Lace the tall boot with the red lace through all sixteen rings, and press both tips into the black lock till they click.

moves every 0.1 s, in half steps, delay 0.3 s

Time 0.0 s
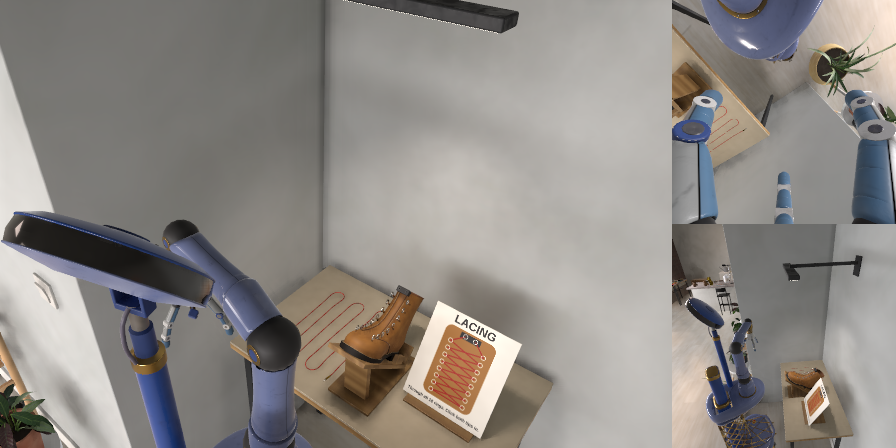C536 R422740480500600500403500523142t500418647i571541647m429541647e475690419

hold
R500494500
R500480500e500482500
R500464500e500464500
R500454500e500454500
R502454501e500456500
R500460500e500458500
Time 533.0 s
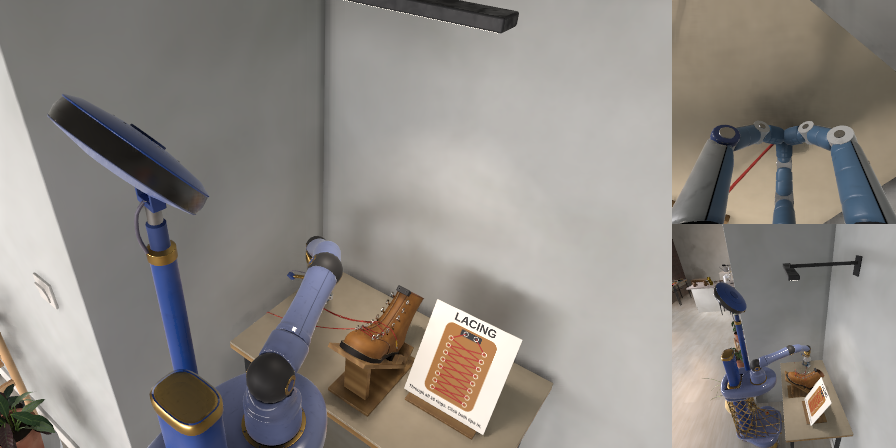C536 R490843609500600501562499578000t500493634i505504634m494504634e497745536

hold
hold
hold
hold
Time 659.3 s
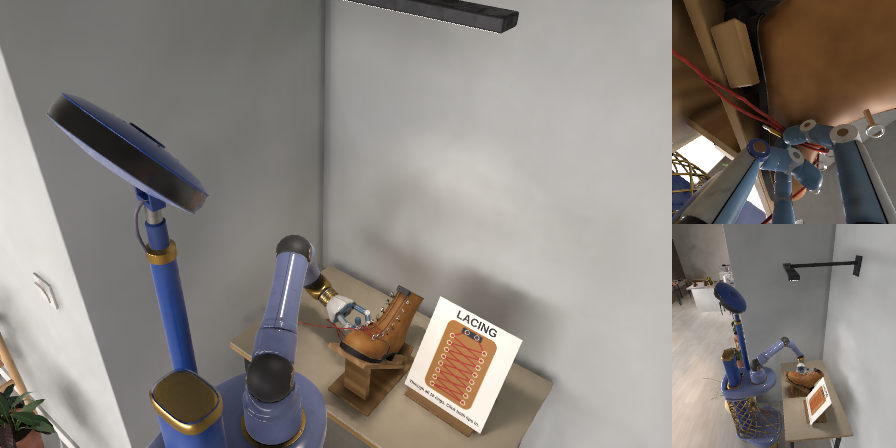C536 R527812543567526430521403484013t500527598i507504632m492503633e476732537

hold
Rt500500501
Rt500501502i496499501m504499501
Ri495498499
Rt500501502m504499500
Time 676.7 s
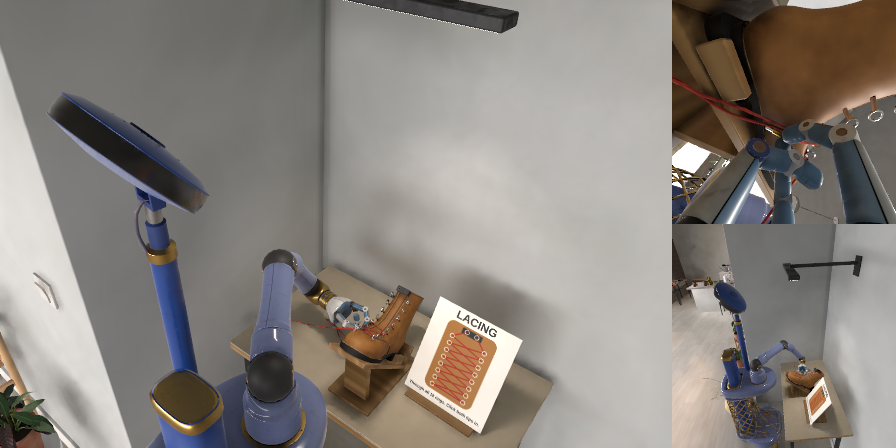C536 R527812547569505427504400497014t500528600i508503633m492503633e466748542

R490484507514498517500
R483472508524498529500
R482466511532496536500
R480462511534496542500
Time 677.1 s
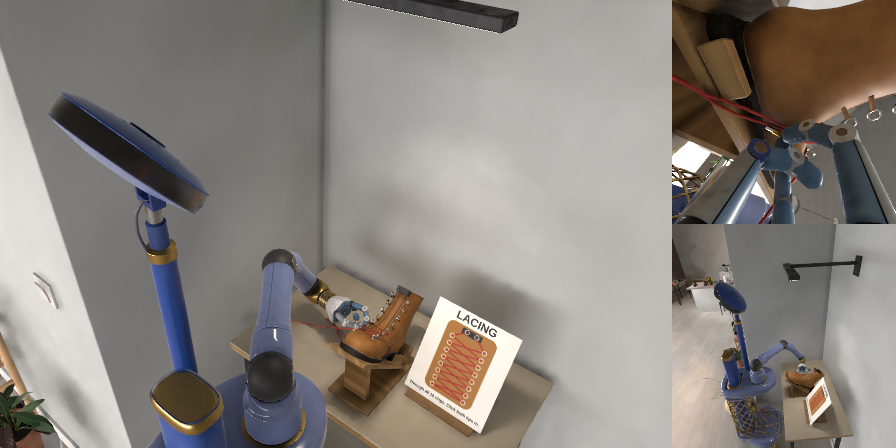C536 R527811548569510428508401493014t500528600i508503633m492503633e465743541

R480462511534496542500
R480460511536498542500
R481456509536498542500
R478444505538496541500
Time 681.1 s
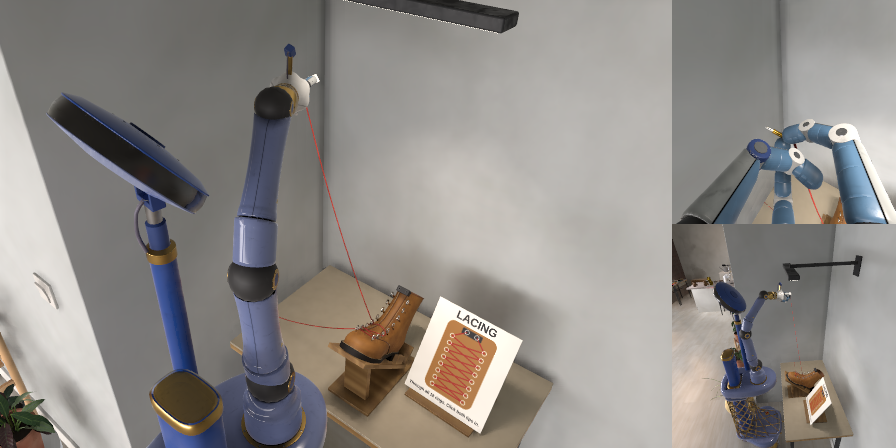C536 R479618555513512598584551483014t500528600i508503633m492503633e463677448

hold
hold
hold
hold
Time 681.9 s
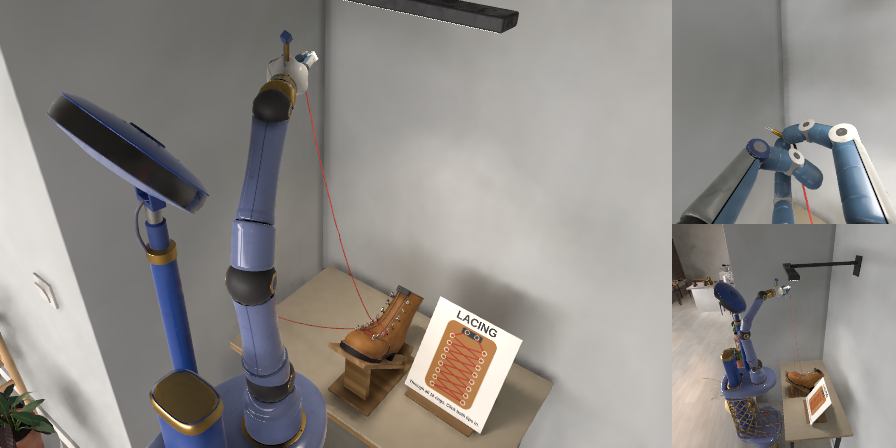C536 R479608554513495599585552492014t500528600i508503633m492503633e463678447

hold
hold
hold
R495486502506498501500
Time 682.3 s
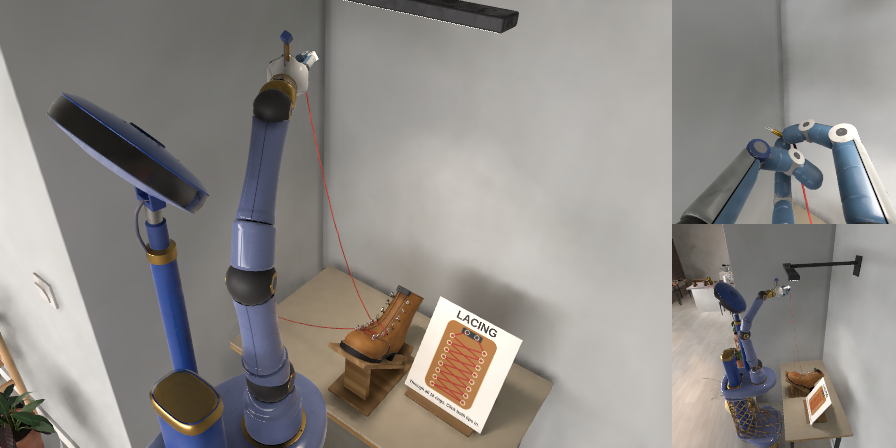C536 R479608554513495599585552492014t500528600i508503633m492503633e463678447

R493472501513498499500
R499468497512500497500
R512474488507506490500
R537486471495516478500
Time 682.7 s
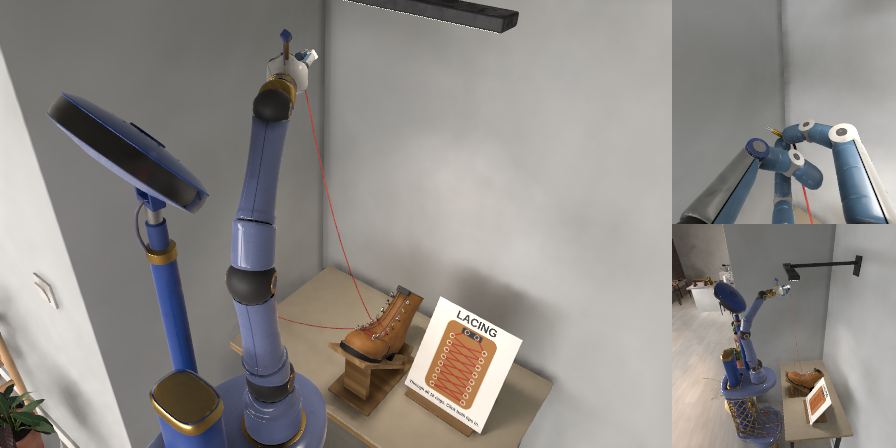C536 R478604554512489599585552495014t500528600i508503633m492503633e463678448

R561496453484526467500
R573500445479532460500
R576502442475534458500
R578504443473534457500
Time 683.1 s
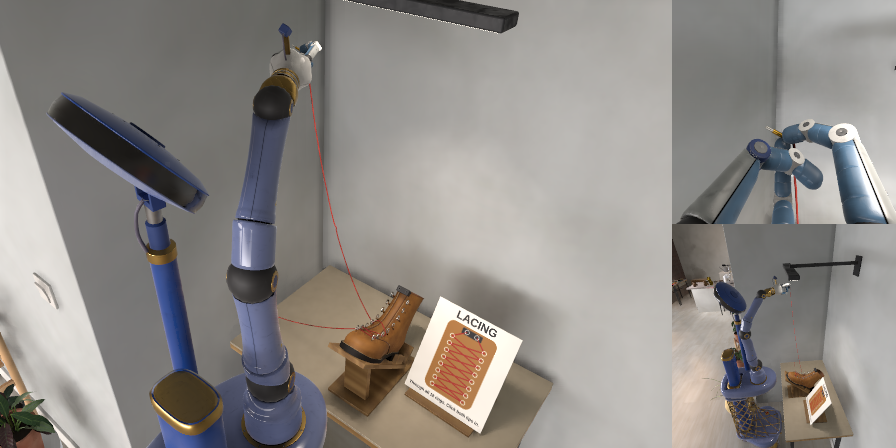C536 R485601549521491597591539484014t500528600i508503633m492503633e463677448

R577504445475534458500
R578504443475534458500
R576504442475534458500
R576504442475536458500
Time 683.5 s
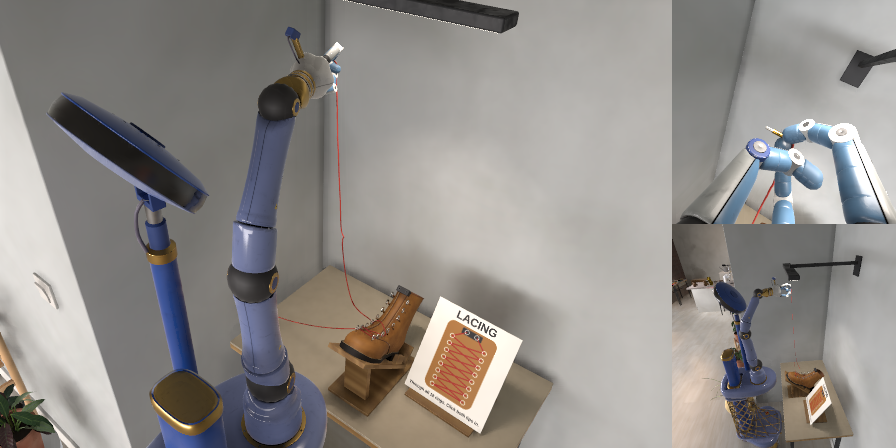C536 R502602536542498591591504458014t500528600i508503633m492503633e463677448

R576506442473536457500
R578508443470534460500
R576508442465532465500
R576512444459530469500e515500505
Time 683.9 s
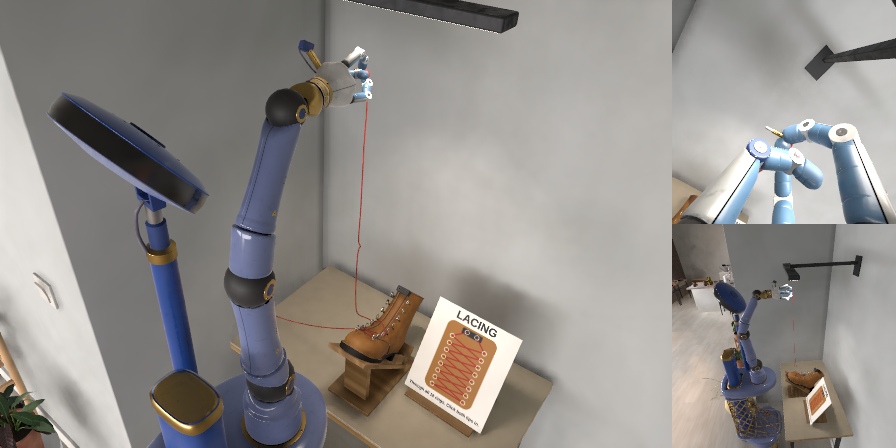C536 R521604522565497576570464439014t500528600i508503633m492503633e461678445

R576514444453530472500e519498511
R576514444454528475500e513498515
R573516445454528475500e508498510
R572516442452530474500
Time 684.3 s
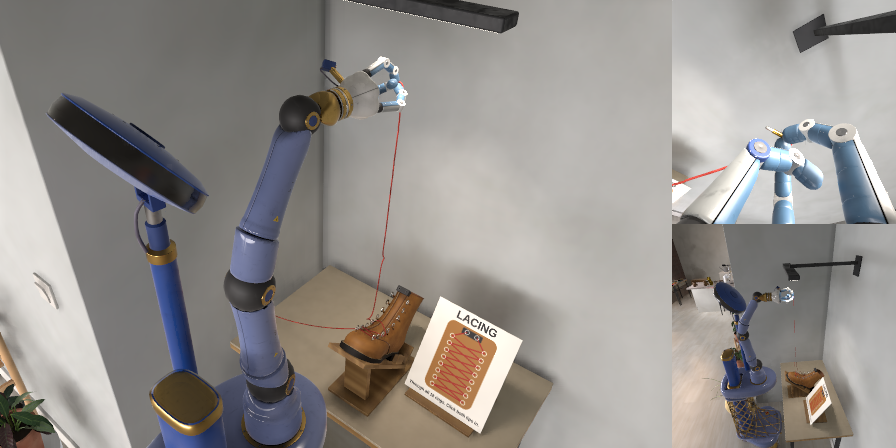C536 R536606511578501563549436441014t500528600i508503633m492503633e463678445

R574516443452530474500
R573520445454528475500
R568526452453526477500
R557542462453516488500
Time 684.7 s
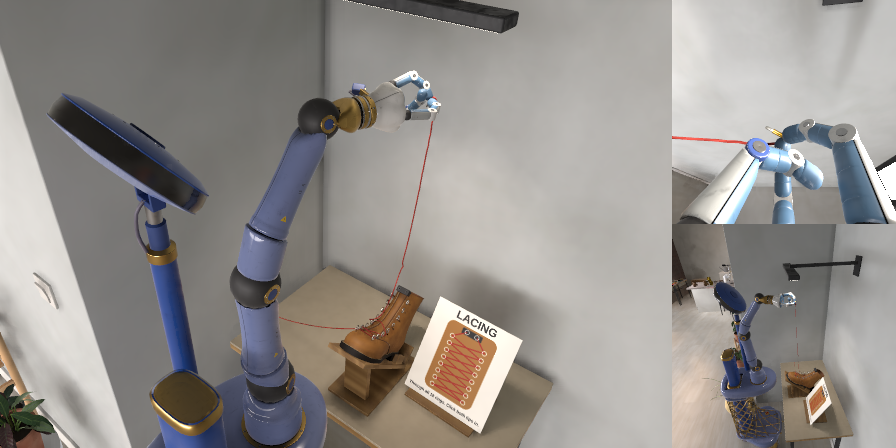C536 R551609498589504545524412460014t500528600i508503633m492503633e465678446

R546558477453506503500
R535578491451496515500
R525592503450490524500
R519600506449488530500
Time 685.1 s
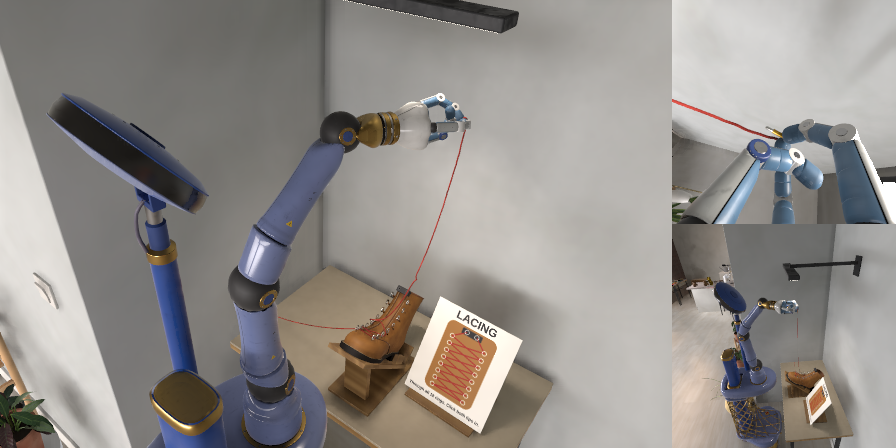C536 R564618490594509532512401491014t500528600i508503633m492503633e465678444

R518602508450488532500
R517600510450486532500
R516600509451486531500
R510602507454480530500
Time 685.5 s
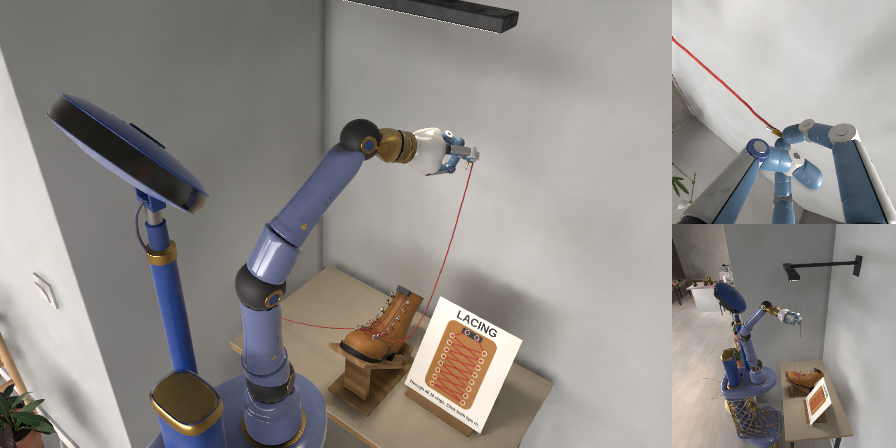C536 R569643491585542531532411532014t500528600i508503633m492503633e468678446

R506602507459474532500
R500604504463468534500
R498596505467468529500
R497558501480480520500
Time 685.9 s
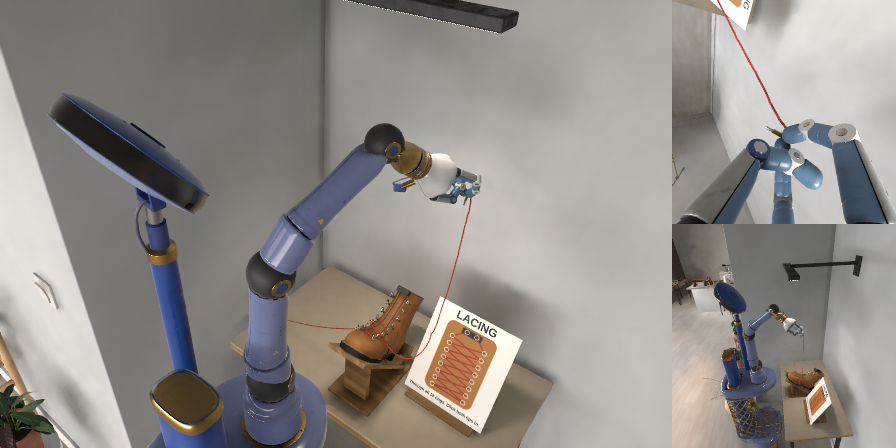C536 R571662492571565526541432561014t500528600i508503633m492503633e472677454

R498522499
R498502499
hold
hold
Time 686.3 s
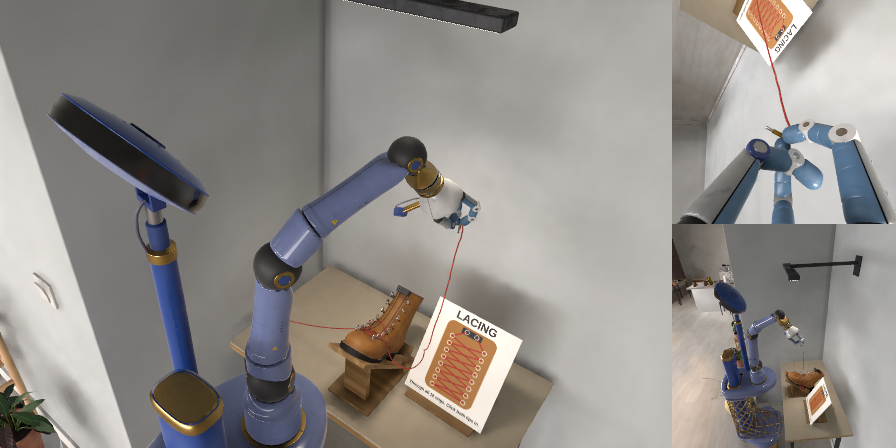C536 R570676493557579525539448576014t500528600i508503633m492503633e474677458

R499528502490492508500
R498570504478478521500
R499596506469468530500
R498602505466466531500e524508568
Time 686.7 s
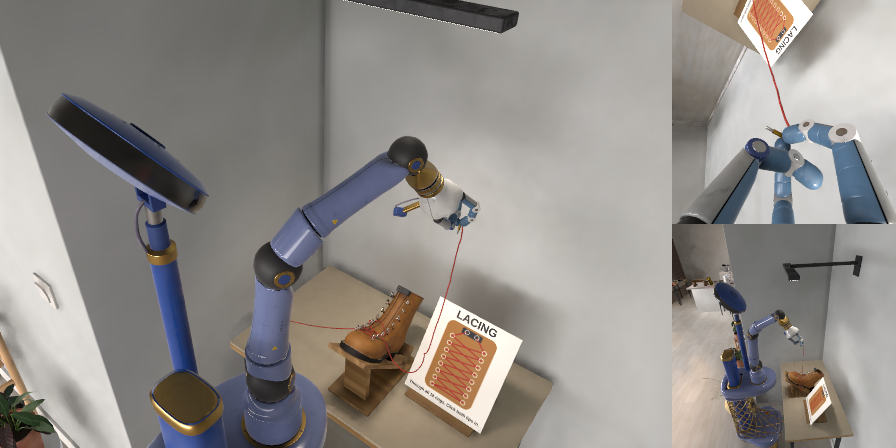C536 R570678493554581524538451579014t500528600i508503633m492503633e475677459

R497604507467464529500
R496604509471460526500
R497604507478454521500
R498606510482448516500
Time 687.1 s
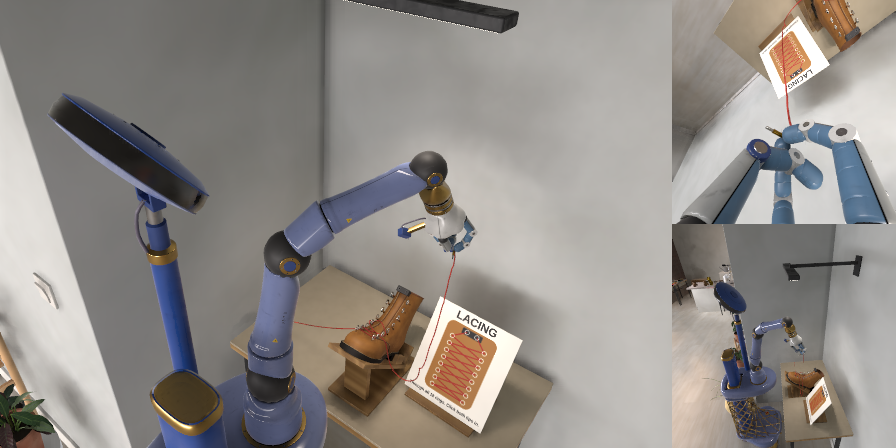C536 R569703495528595512520482596014t500528600i508503633m492503633e479679471

R495604511485446513500
R496604514488444512500
R498602514490444513500
R499602513488446512500
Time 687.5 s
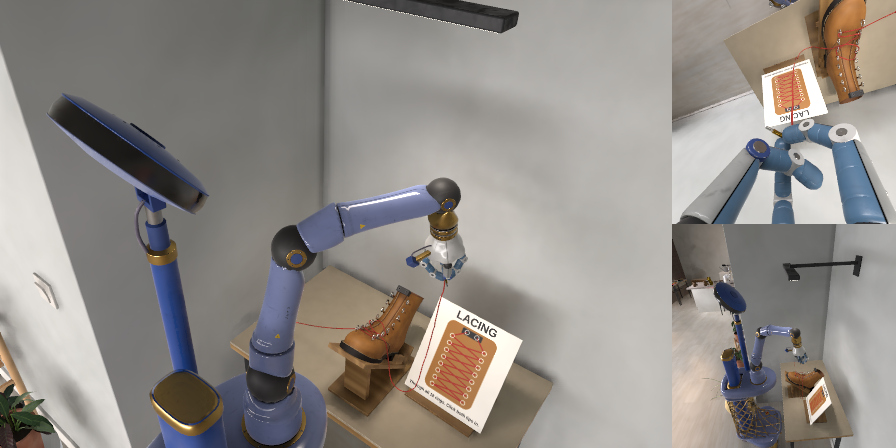C536 R568723496514599508489494599014t500528600i508503633m492503633e482680475

R496604514488448512500e519514537
R492602518489450510500e518516539
R489600524491458509500e516516538
R486600527492470507500
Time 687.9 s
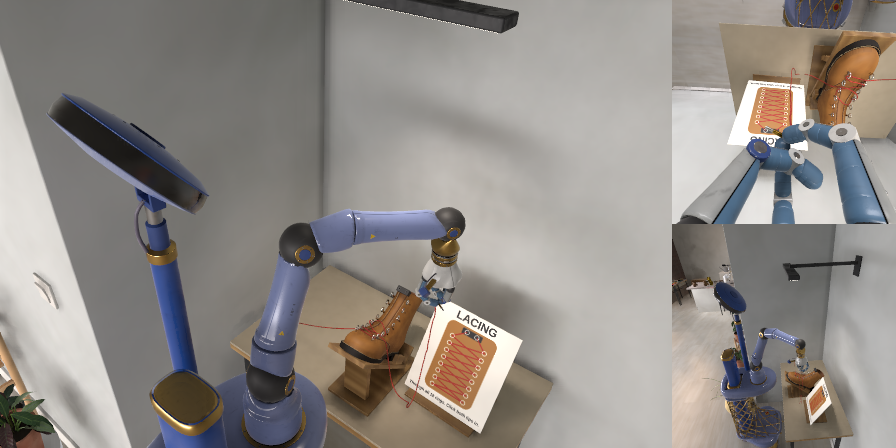C536 R567746499503600503451499587014t500528600i508503633m492503633e486682482

R482598529492478507500
R479598532492478507500
R474592539492480507500
R466584546490484507500
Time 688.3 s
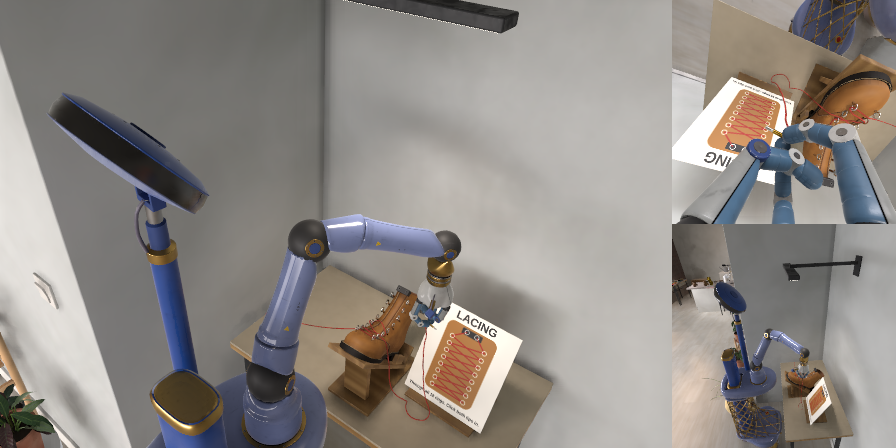C536 R564767505496600496431500572014t500528600i508503633m492503633e490686490

R453568556489490510500e496528553
R440548565486496511500e487528553
R437532562490498508500e479520541
R443520553493500506500
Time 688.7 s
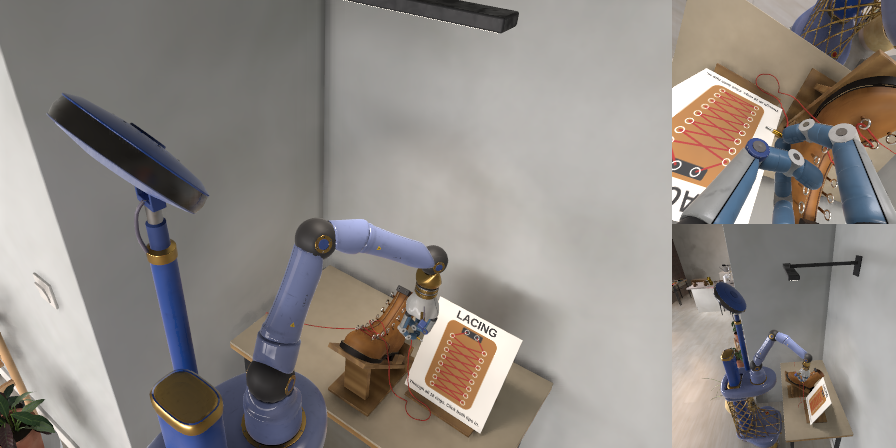C536 R557785515490599488422500563014t500528600i508503633m492503633e491692500

R447512544
R451510540
R457508538503500499500
R464504536506500496500
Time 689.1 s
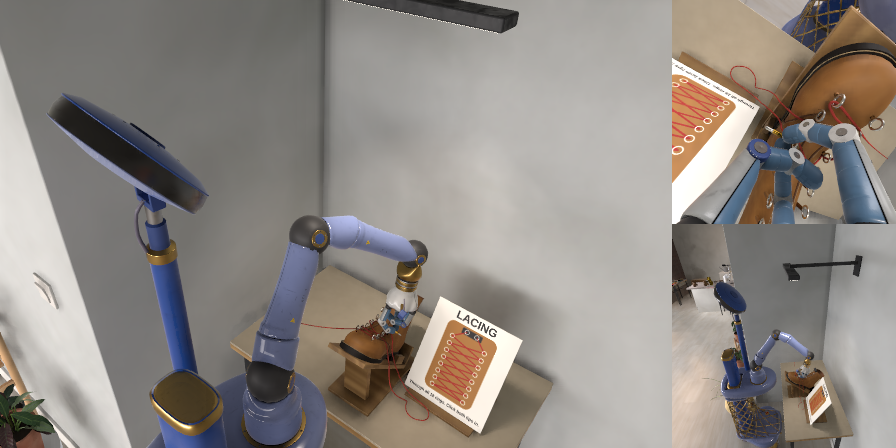C536 R544791526486597481422500563014t500528600i508503633m492503633e487695507

R483504538517500488500
R503506541530500478500
R515506535541500477500
R515506524547498484500
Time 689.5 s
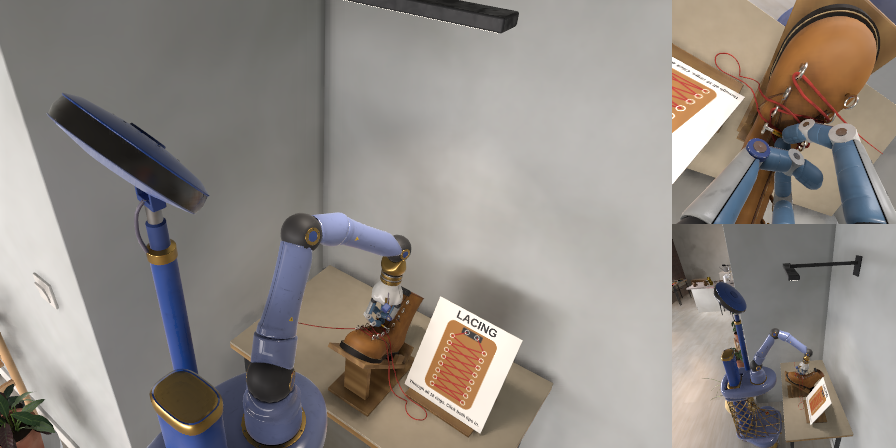C536 R537792535490599487422500563014t500528600i508503633m492503633e482693506

R515506511540498489500
R514508504525500494500
R508508501512500497500
hold
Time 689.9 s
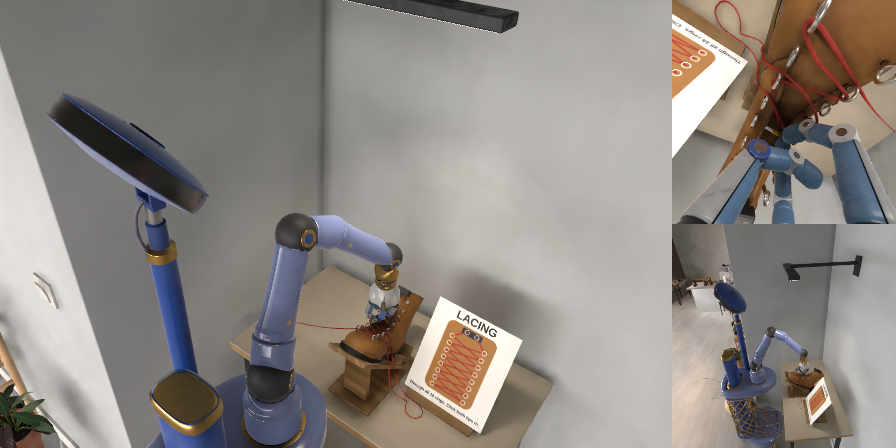C536 R541794541503598518421491561014t500528600i508503633m492503633e481687496

hold
hold
hold
R499488497496500500500
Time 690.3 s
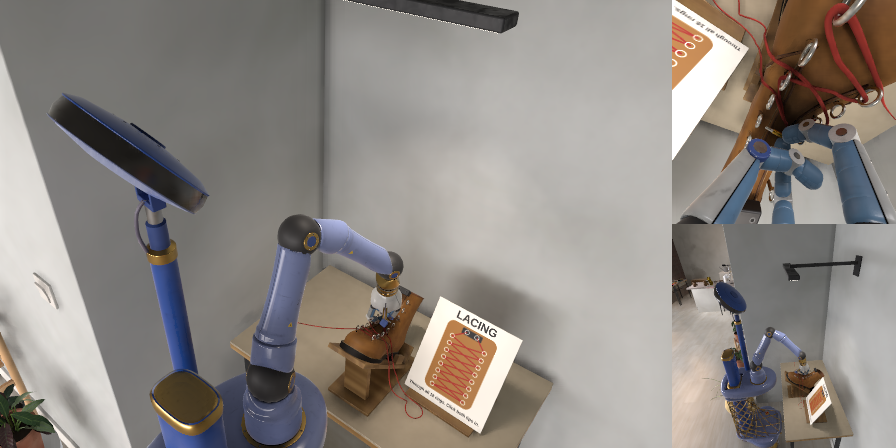C536 R541795542504598521421490561014t500528600i508503633m492503633e482687495

R496476494488500501500e484500506
R498476486473500506500e485512528
R502484472458502512500
R513484451454502519500
R521482433461500524500
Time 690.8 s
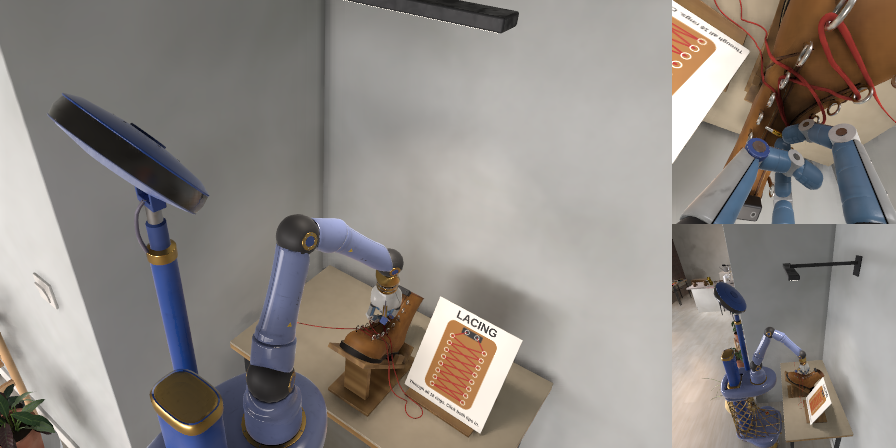C536 R541792540503599515421493561014t500528600i508503633m492503633e480687497

R531486426473500521500
R534492430483500514500
R517496442479500517500
R494498460470500522500
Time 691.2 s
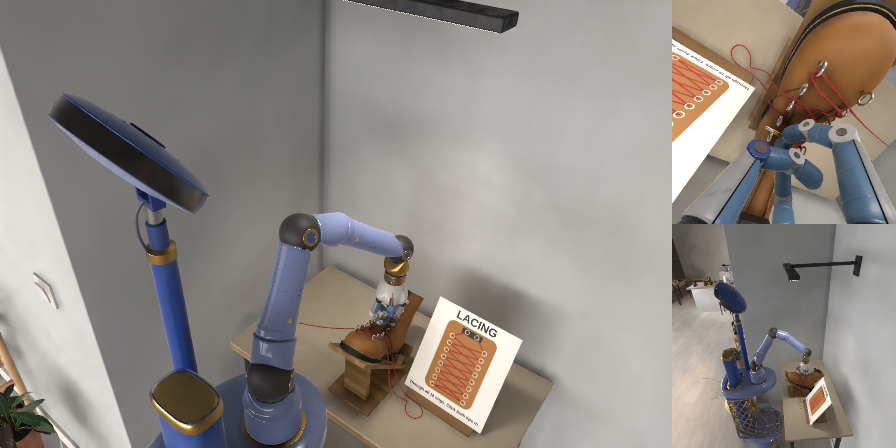C536 R543788528489598487422500562014t500528600i508503633m492503633e486692504

R472502494474500519500e509530539
R458506521486500511500e491520531
R453508536494500504500
R455508541
